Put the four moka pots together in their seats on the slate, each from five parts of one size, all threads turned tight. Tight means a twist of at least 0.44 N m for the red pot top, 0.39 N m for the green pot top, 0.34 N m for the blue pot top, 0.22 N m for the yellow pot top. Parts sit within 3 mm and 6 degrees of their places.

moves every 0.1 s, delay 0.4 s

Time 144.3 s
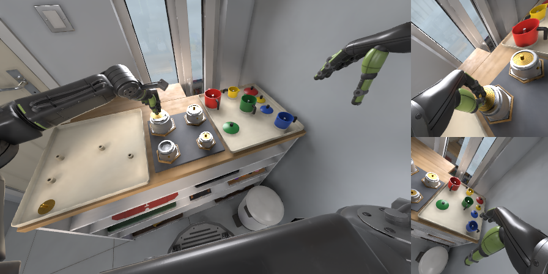C551 R583547331500600501479499598096t515488623i521606624m504606625r487607622l472604602e630545263 L447598365502600502506502400000t515463624i524450625m506446625r490457556l478458551e393550283

L498499498
Lt499494498
hold
L499499499
hold
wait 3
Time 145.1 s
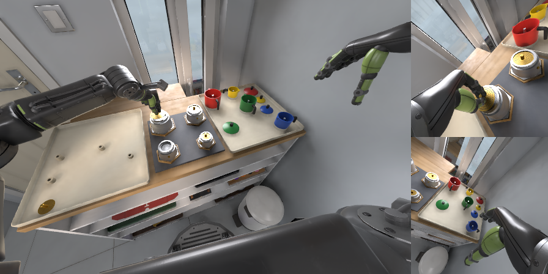C551 R583547331500600501479499598096t515488623i521606624m504606625r487607622l472604602e630545263 L447598365502600502506502400000t515463624i524450625m506446625r490457556l478458551e393551283

hold
L501501499501500501500
L502503499502500502500
L502504499
L500505499
L499505499501500500500
L499505499
L499504499
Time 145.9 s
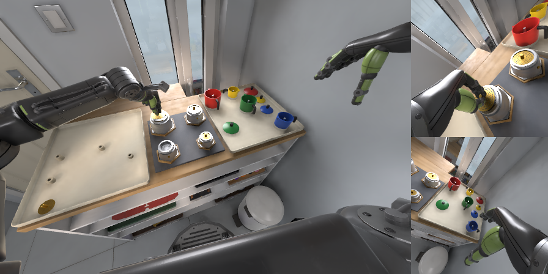C551 R583547331500600501479499598096t515488623i521606624m504606625r487607622l472604602e630545263 L447599365501600504506503400000t514463624i524450625m506446625r490457556l478458551e393551283

L499503499
hold
L499500498
hold
hold
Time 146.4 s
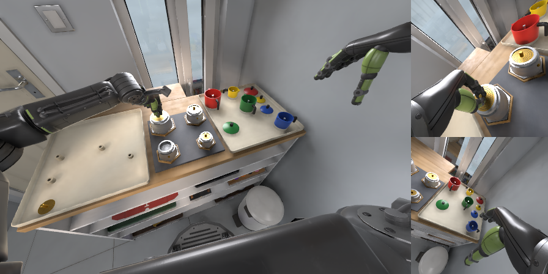C551 R583547331500600501479499598096t515488623i521606624m504606625r487607622l472604602e630545263 L447602365500600505506505400000t514463624i524450625m506446625r490457556l478458551e393553283

L500500499
hold
Lt500495499i499502499m500504498
L499500499500499500500t500498500i500501500m500502500
Lt500501500i500499500m500499500
L499499499500499500500t500503500i500497500m500497500
Lt500505499i501494500m500495499
L499498499t500511500i501485501m500488500r500500503l500501504
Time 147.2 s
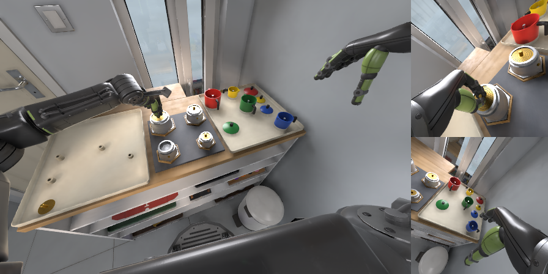C551 R583547331500600501479499598096t515488623i521606624m504606625r487607622l472604602e630545263 L447603365500600505506505400000t514463624i524450625m506446625r490457556l478458551e393553283

L499495498t501508500i500485500r500501504l500501503e500494500
L498486497t501504500i499490500m500494500r500502507l501502506
L496478495r500501504l500501503
L489479486t500499500r500500504l500500503
L480486476500499500500r500500502l500500502
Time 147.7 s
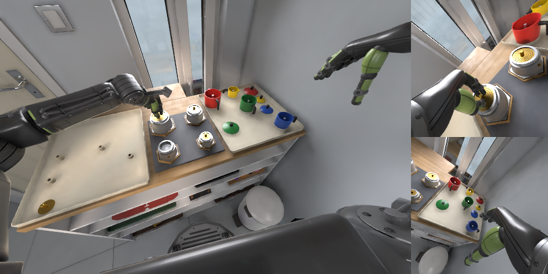C551 R583547331500600501479499598096t515488623i521606624m504606625r487607622l472604602e630545263 L447603365500600504507504400012t514469624i524443625m506440625r490457556l478459551e394553283

L470495467499496500500r500500502
L464501461499494499500r500500502l501500502
L462506458499494499500r500500502e470501460
L463507458499495500500r500501501l501500501
L464507458499496500500r500501501
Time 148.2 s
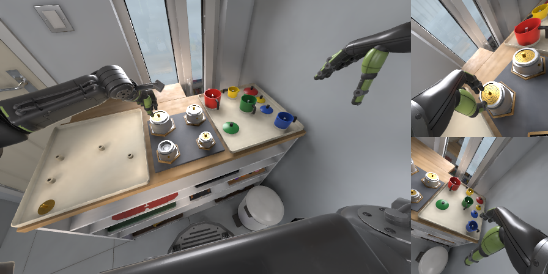C551 R583547331500600501479499598096t515488623i521606624m504606625r487607622l472604602e630545263 L443595359500600505508505400024t515473624i523434625m506434625r490459564l478460557e388549278

L464508458498496500500
L463507458499495500500
L463507459499495500500
L463507459499495500500
L464507458499495500500
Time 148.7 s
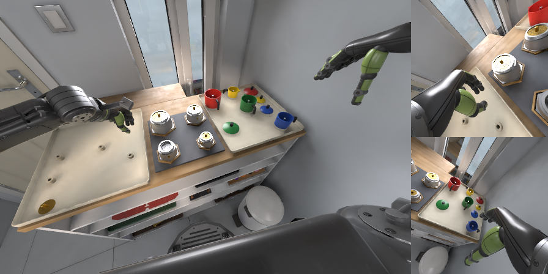C551 R583547332500600501479499598096t515488623i521606624m504606625r487607622l472604602e630545263 L423597338500600504518504402024t515472624i523434625m506434625r490460566l479461559e373550256

L463507458499496500500
L463507458499496499500
L464507459499495499500
L463507459499495500500e512500444
L464507460499495500500e516501446
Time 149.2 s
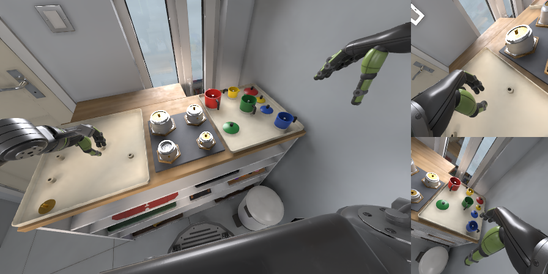C551 R583547332500600501479499598096t515488623i521606624m504606625r487607622l472604602e630545264 L404601315500600502527502404024t515472624i523434625m506434625r490460566l479461559e366552227

L464507461500495500500e519500450
L464509461500495500500e521498455
L466512464499495500500e520497463
L475516474e514498476
L485518485
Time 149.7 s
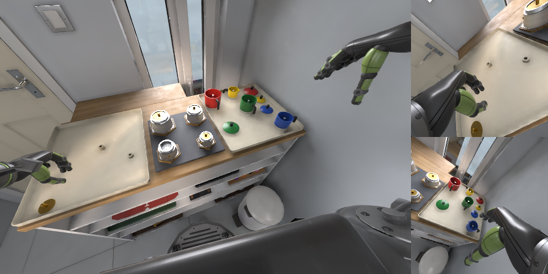C551 R583547332500600501479499598096t515488623i521606624m504606625r487607622l472604602e630544264 L384605293500600501535501406024t515472624i523434625m506434625r490460566l479461559e372552195

L494513494
L498506499500499500500
L500502501
hold
hold
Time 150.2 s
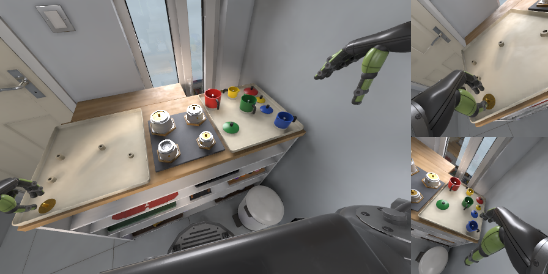C551 R583547332500600501479499598096t515488623i521606624m504606625r487607622l472604602e630545264 L369612276500600500540500409024t515472624i523434625m506434625r490460566l479461559e381551179

hold
hold
hold
L501500502
hold
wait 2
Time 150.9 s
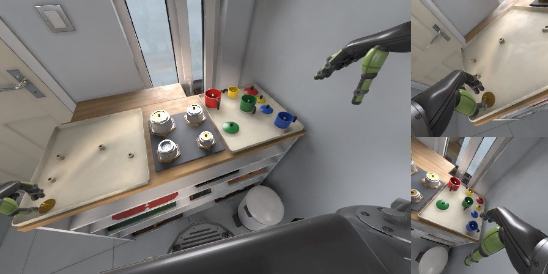C551 R583547332500600501479499598096t515488623i521606624m504606625r487607622l472604602e630544264 L369614276500600500541500409024t515472624i523434625m506434625r490460566l479461559e381551179

L500507500t500496500i500504500m500504500
L499514499
L499514499i500505500m500504500
L500510499t500497500i500505500m500504500
L500505500t500497500i500505500m500504500
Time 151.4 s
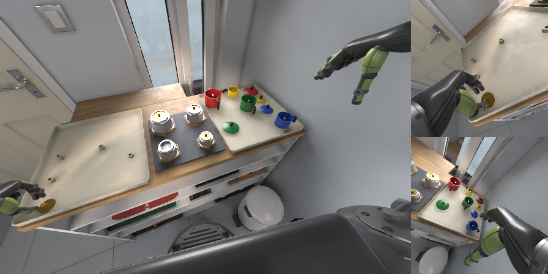C551 R583547332500600501479499598096t515488623i521606624m504606625r487607622l472604602e630545264 L369614276500600500541500409024t515472624i523434625m506434625r490460566l479461559e380551179

Lt500497500i500505500m500504500
Lt500497500i500505500m500504500
Lt500497500i500505500m500504500
Lt500497500i500505500m500504500
Lt500496500i500505500m500505500
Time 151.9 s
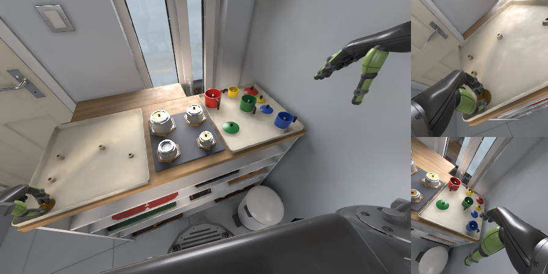C551 R583547332500600501479499598096t515488623i521606624m504606625r487607622l472604602e630544264 L369620276500600500541500409011t515467624i524441625m506440625r490460566l479461559e380551180

Lt500501500i500502500m501500500
Lt500496499i499502499m500501499r500500499
Lt501491497i499503498m500503498r500500497l500500497
L500498501
L501490501i499504498m500505498r500500497
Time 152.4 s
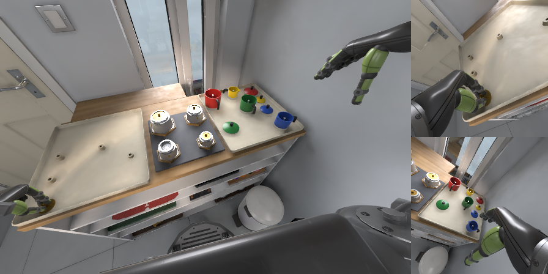C551 R583547332500600501479499598096t515488623i521606624m504606625r487607622l472604602e630545264 L369620276500600500541500409002t515464625i524448626m506446626r490460566l479461559e380551180

L505481503r500500497l501500498
L516478510500503500500r500500497l501499498
L527479519500505500500i499504499r500500497l501499498
L537484526499507500500r500500497l500500498e485506524
L543488529499508500500
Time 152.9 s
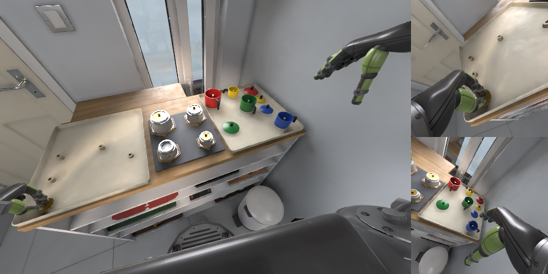C551 R583547332500600501479499598096t515488623i521606624m504606625r487607622l472604602e630545264 L369617276500600500541500409001t515462624i524448625m506445625r490460563l479461557e380551180

L545490530500508499500r500499497l500500498
L544491530500508499500
L545491529500508500500
L546490528501508500500r499499499l500499499
L547490528501507499500
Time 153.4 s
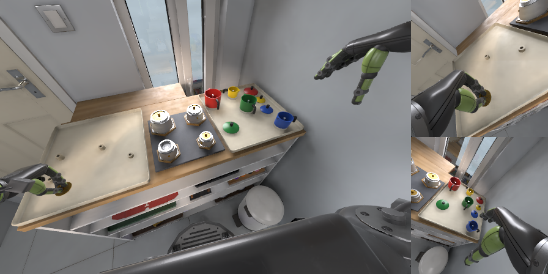C551 R583547332500600501479499598096t515488623i521606624m504606625r487607622l472604602e630544264 L387608288500600500531500405000t515462624i524448625m506445625r490460559l479460553e375552189

L547490526500507499500
L547490525500508500500r500498499l500499499e500495560
Re500500500 L547490524500508500500e505492560
L547490523501508500500
L549490522501508500500
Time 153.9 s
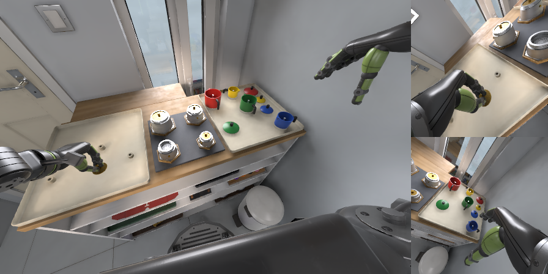C551 R583547332500600501479499598096t515488623i521606624m504606625r487607622l472604602e630544263 L415603305501600501516501401000t515462624i524448625m506445625r490459557l478459552e366552222

L549490521500508500500
L549490520500508499500
L547492519501508499500e526493547
L543496518501508500500e526494541
L531504513501505500500e521500529
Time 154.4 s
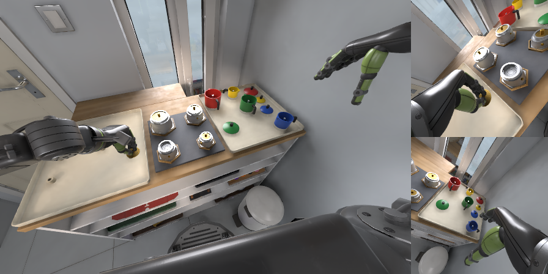C551 R583547332500600501479499598096t515488623i521606624m504606625r487607622l472604602e630544263 L438599317501600501502501400000t515462624i524448625m506445625r490457556l478458551e370550248

L518511507500502499500
L507511502
L501507500
L499504498
L499502498
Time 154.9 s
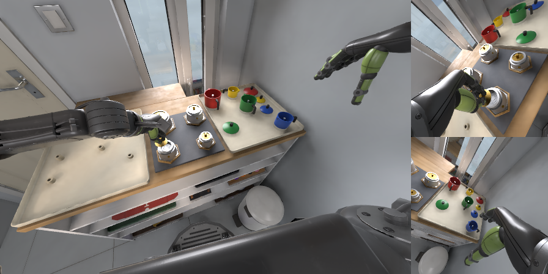C551 R583547332500600500479500598096t515488623i521606624m504606625r487607622l472604602e630544263 L460598326502600501490501400000t515462624i524448625m506445625r490457556l478458551e383548272

hold
hold
L499499499
hold
hold
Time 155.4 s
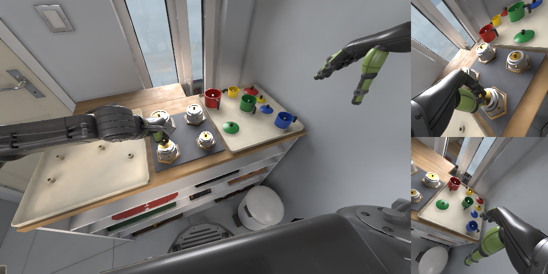C551 R583547332500600501479499598096t515488623i521606624m504606625r487607622l472604602e630544263 L461601327503600501490501401000t515462624i524448625m506445625r490457556l478458551e384550274

hold
L499499498
L498499497
hold
hold
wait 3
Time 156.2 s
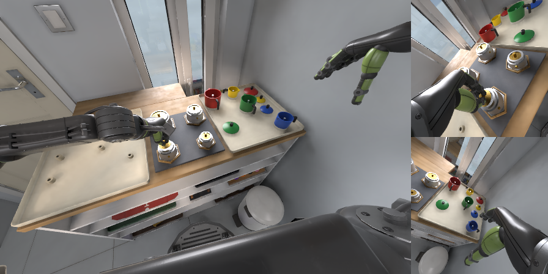C551 R583547332500600501479499598096t515488623i521606624m504606625r487607622l472604602e630544263 L461601326503600501490501401000t515462624i524448625m506445625r490457556l478458551e384550274

hold
L500501499503500502500
L501502499505500503500
L502504499
L500504499
L499505499
L499505499
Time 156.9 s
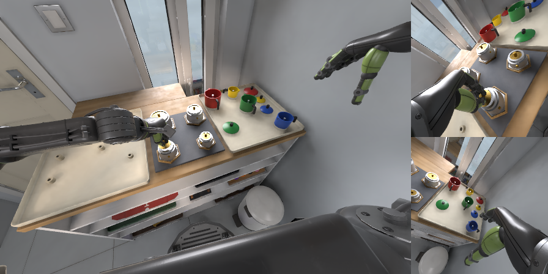C551 R583547332500600501479499598096t515488623i521606624m504606625r487607622l472604602e630544263 L461602327501600504490504401000t515462624i524448625m506445625r490457556l478458551e384550274

L499504498
L499503498
L499502499
Li499503499m499506497
hold
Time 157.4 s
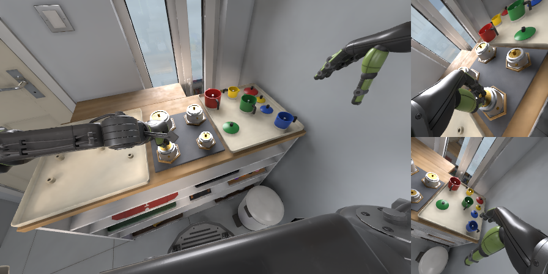C551 R583547332500600501479499598096t515488623i521606624m504606625r487607622l472604602e630544263 L461605327500600505490505401000t515462624i524448625m506445625r490457556l478458551e385552275

hold
L499499499500499500500t500496499i500501499m500502499
Lt499500500i501500500m501500500
L499499499500499500500t500502500i500498500m501497500
Lt500504500i500496500m500496500
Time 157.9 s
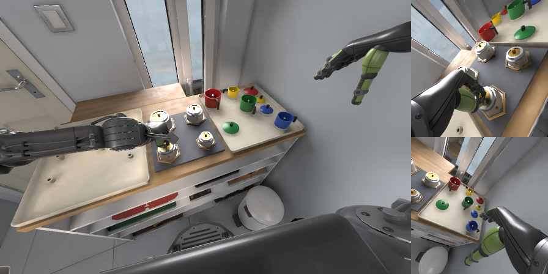C551 R583547332500600501479499598096t515488623i521606624m504606625r487607622l472604602e630544263 L461606327500600505490505401000t516462624i524448625m506446625r490457556l478458551e385553275

L500498499t500511500i499486500m500489500r500501502l500501501
L500495499t500514500i499483500m500485500r500503503l501503503
L498487498t500509500m500490500r500501505l500501504
L496479498i500494500r500501504l500501503
L486475496500498500500l501501506
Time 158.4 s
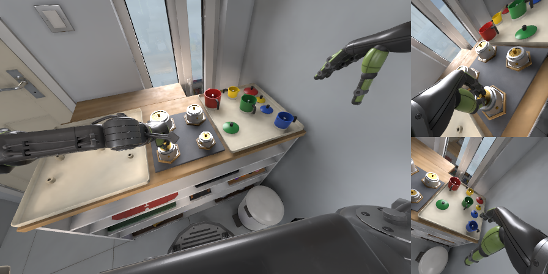C551 R583547332500600501479499598096t515488623i521606624m504606625r487607622l472604602e630544263 L461606327500600505491505401007t515465624i524445625m506442625r490457556l478458551e385553275

L475474495500496500500r500499504e484485480
L464476494500493499500i500501500r500499503e481486472
L458479492499490499500r500500502
L454481492498490500500r500501501
L453480492499490500500r500501501
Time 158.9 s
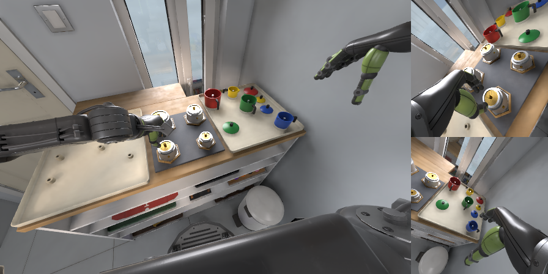C551 R583547331500600501479499598096t515488623i521606624m504606625r487607622l472604602e630544263 L457597326500600505493505400031t516476624i524430625m506430625r490459562l479461557e383549273

L454481492499490500500r500501501
L454481492499490500500r500500501
L454481493499491499500r500500501
L453481492499491499500
L453481492499490500500e494497471
